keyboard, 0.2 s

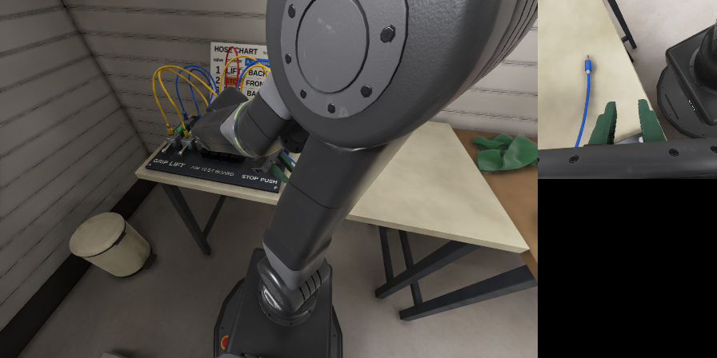R 53 400 378, 61 79 -11, -50 26 -83, 26. Base. Head 13 48. Camera 506, 0 74 67, 100 0 0

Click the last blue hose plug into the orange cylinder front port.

> d39 f7 w5 k6 q5 l2
